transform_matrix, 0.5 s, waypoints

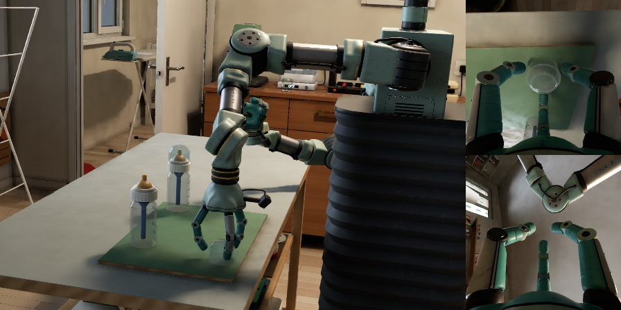R 449 80 304, 1 85 53, -35 -50 79, 30, tips 0 -23 146, 20 11 146, -20 12 146. L 401 479 43, -1 0 -100, -49 87 0, 64, tips 0 40 147, 35 -20 147, -35 -20 147. Camera 116 1749 565, 20 -95 -23, -97 -22 5
right matrix: -0.936 -0.352 0.013 0.449 0.199 -0.496 0.845 0.080 -0.291 0.794 0.534 0.304; gripper: 0.030; thumb: 0.000 -0.023 0.146; index: 0.020 0.011 0.146; middle: -0.020 0.012 0.146
left matrix: -0.872 -0.489 -0.006 0.401 -0.489 0.872 -0.001 0.479 0.006 0.002 -1.000 0.043; gripper: 0.064; thumb: 0.000 0.040 0.147; index: 0.035 -0.020 0.147; middle: -0.035 -0.020 0.147

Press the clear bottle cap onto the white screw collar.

right matrix: -0.938 -0.346 0.014 0.449 0.197 -0.498 0.844 0.080 -0.286 0.795 0.536 0.304; thumb: 0.000 -0.022 0.146; index: 0.020 0.012 0.146
left matrix: -0.874 -0.486 -0.008 0.401 -0.486 0.874 -0.005 0.479 0.009 0.000 -1.000 0.036; gripper: 0.038; thumb: 0.000 0.027 0.144; index: 0.020 -0.012 0.143; middle: -0.021 -0.012 0.143
